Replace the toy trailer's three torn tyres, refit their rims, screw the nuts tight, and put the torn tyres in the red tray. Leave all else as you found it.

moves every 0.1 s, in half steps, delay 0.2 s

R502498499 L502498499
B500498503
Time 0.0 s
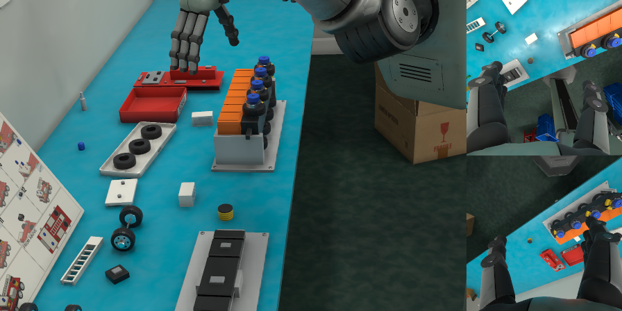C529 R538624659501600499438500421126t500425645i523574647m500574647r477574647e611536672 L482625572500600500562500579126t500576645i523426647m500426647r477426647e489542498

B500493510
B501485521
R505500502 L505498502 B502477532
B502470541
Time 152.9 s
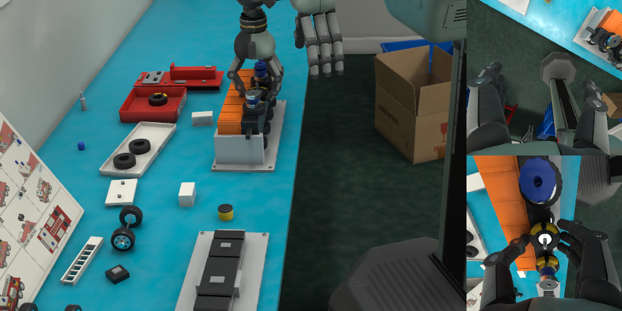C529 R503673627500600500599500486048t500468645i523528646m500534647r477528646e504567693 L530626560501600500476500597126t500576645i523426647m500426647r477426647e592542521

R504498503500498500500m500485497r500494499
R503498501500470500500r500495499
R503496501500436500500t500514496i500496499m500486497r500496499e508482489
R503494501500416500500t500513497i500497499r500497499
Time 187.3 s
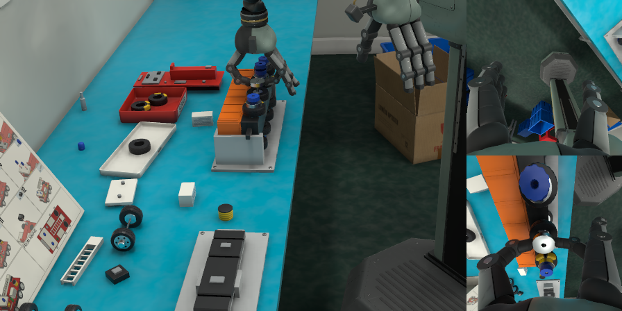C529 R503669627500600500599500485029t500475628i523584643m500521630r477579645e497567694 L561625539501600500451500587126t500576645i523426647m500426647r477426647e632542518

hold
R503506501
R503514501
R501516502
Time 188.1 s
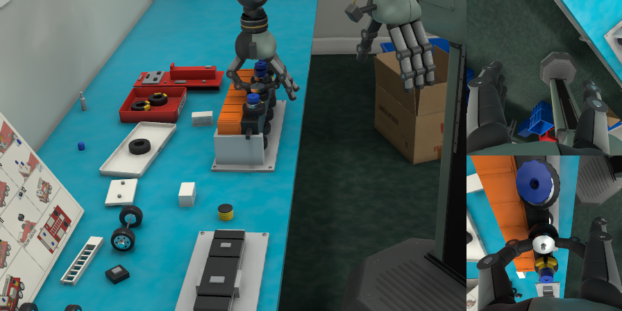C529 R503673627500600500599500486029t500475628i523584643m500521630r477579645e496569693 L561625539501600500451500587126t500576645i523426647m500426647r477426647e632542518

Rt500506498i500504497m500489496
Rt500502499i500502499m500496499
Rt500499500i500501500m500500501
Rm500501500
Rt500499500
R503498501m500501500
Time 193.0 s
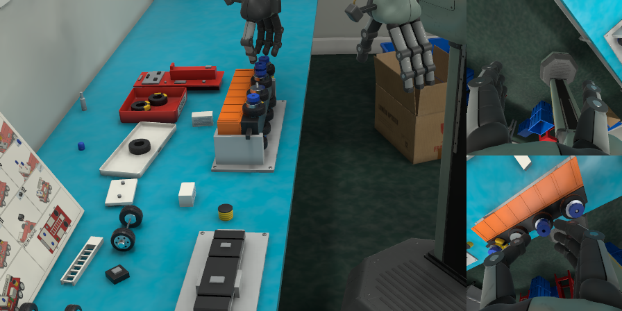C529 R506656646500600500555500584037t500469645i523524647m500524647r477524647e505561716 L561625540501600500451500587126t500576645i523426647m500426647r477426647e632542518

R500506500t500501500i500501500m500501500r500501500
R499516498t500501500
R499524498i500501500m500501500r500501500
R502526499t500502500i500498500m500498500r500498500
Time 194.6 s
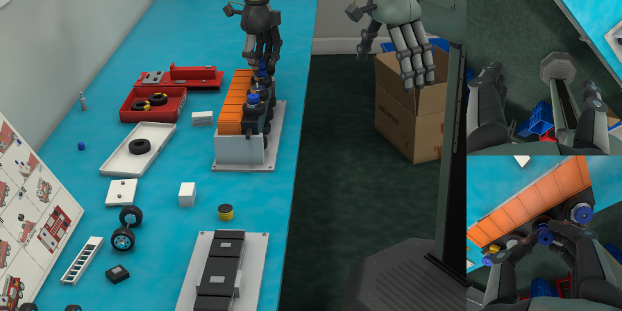C529 R506663645500600500555500584022t500482644i523514645m500521647r477514645e503565714 L561625540501600500451500587126t500576645i523426647m500426647r477426647e632542518

R503496501m500486496r500498500
R503486501i500499500
R502476499500496500500
R502476490501478502500
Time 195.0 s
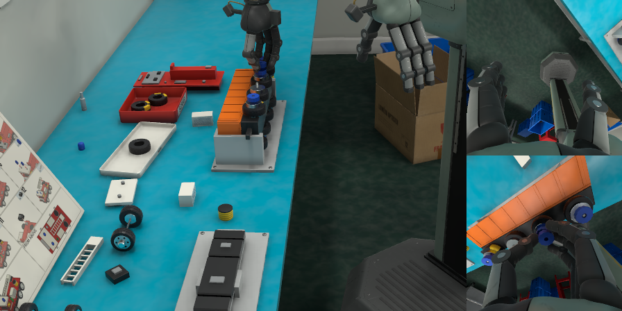C529 R506662645500600500555500584021t500483644i523511645m500522647r477511645e503564715 L561625540501600500451500587126t500576645i523426647m500426647r477426647e632542518

R502482481501458502500e501480475
R500490473500442500500e499480470
R501496469500432500500
R502500468500428500500t500507498
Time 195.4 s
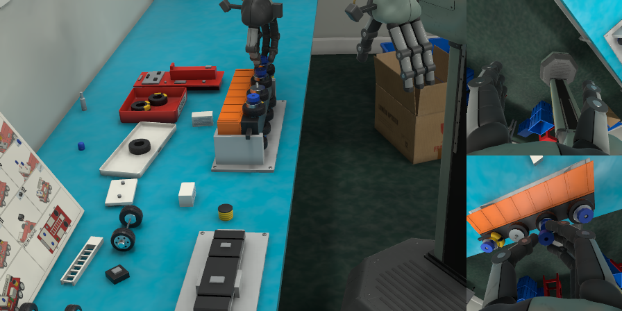C529 R505659642500600500529500596021t500483644i523511645m500522647r477511645e504560711 L561625540501600500451500587126t500576645i523426647m500426647r477426647e632542518

R501500471500428500500
R501498471500428500500e498488463
R502498468500430500500t500507498e500486462
R501502471498436501500e499490465
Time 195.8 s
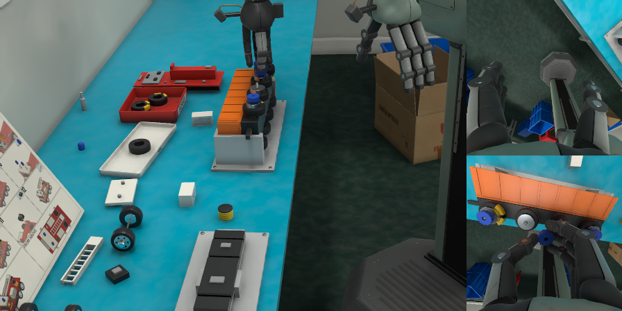C529 R505659635500600500475500597022t500482644i523511645m500521647r477511645e503558703 L561625540501600500451500587126t500576645i523426647m500426647r477426647e632542518

R502506477498446501500t500506498i500501500m500487496r500501500e498496472
R501508488500468500500e495502480
R501512497
hold
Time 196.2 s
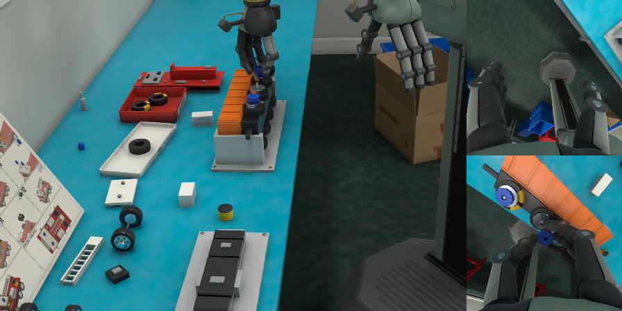C529 R505660629501600500440500580022t500482644i523511645m500521647r477511645e502557697 L561625539501600500451500587126t500576645i523426647m500426647r477426647e632542518

R502502504
Rt500507498
hold
hold
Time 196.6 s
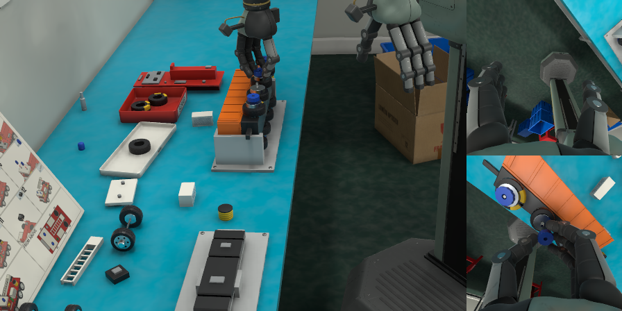C529 R505661629501600500440500580022t500482644i523512645m500521647r477512645e502557697 L561625540501600500451500587126t500576645i523426647m500426647r477426647e632542518

R495502494
R490504485
R491508486
R496510491
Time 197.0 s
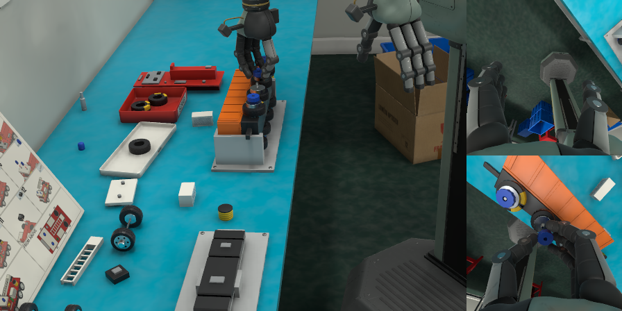C529 R504662628501600500440500580022t500481644i523512645m500521647r477512645e502558695 L561625540501600500451500587126t500576645i523426647m500426647r477426647e632542518

R499510498
R501508502
hold
Rt500506498
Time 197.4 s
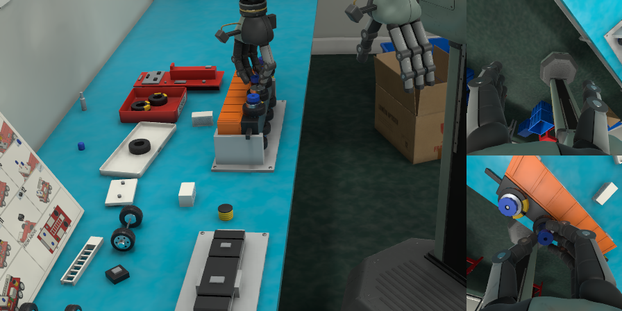C529 R503664626501600500440500580022t500481644i523512645m500521647r477512645e501559694 L561625539501600500451500587126t500576645i523426647m500426647r477426647e632542518

hold
hold
R501504502
R501508502
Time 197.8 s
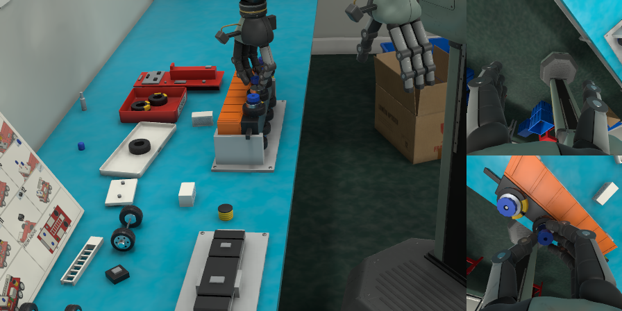C529 R503664626501600500440500580022t500481644i523512645m500521647r477512645e501559694 L561625539501600500451500587126t500576645i523426647m500426647r477426647e632542518

R503508501
R503506501501506502500
R501502502500542500500
R500500500498582501500
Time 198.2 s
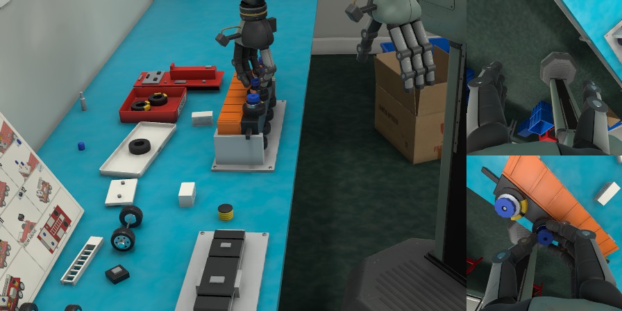C529 R503666627500600500442500581022t500481645i523512645m500520647r477512645e500560693 L561625539501600500451500587126t500576645i523426647m500426647r477426647e632542518

R501500502498600501500e496512502
R501498502499606498500
R499498503499604498500
R499500503500604500500e494512501
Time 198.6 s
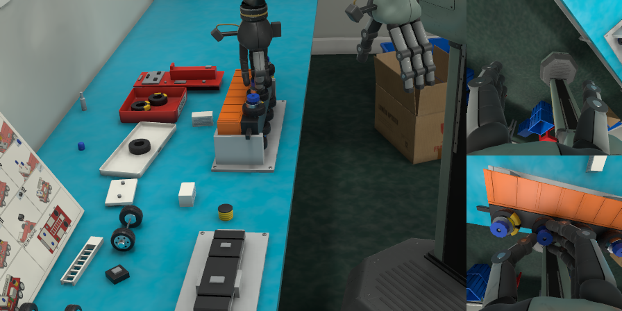C529 R503666627500600500507500600022t500480645i523512645m500520647r477512645e499563694 L561626539501600500451500587126t500576645i523426647m500426647r477426647e632542518

R499500503500606500500
R499498503500606500500
R499500503498604501500e495512503
R499500503498604501500
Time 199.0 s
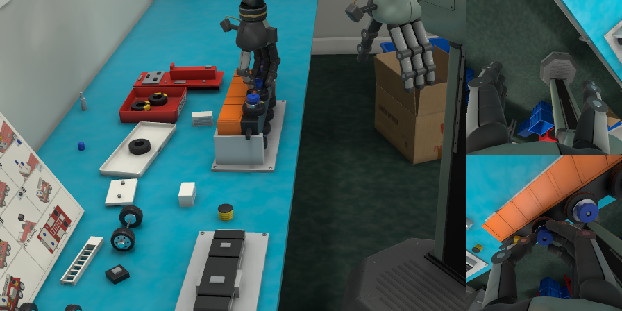C529 R503666627500600500575500566022t500480645i523512645m500520647r477512645e498566695 L561625539501600500451500587126t500576645i523426647m500426647r477426647e632542518

R500498504500606500500
R500500504499606498500e496512502
R502500504499604498500
R502498504500604500500
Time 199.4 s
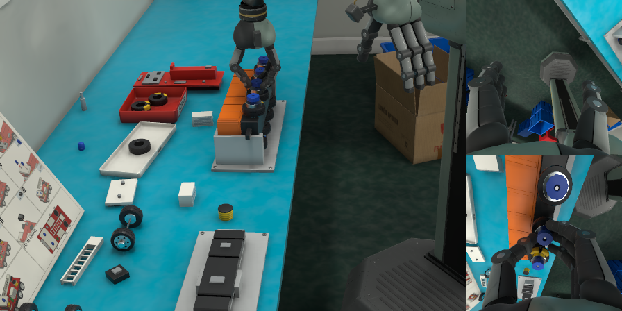C529 R503666627500600500600500493022t500480645i523512645m500520647r477512645e497568695 L561626539501600500451500587126t500576645i523426647m500426647r477426647e632542518

R502500504500604500500e503492496
R503500505500606500500e505484497
R504498505500604500500
R504500503500604500500
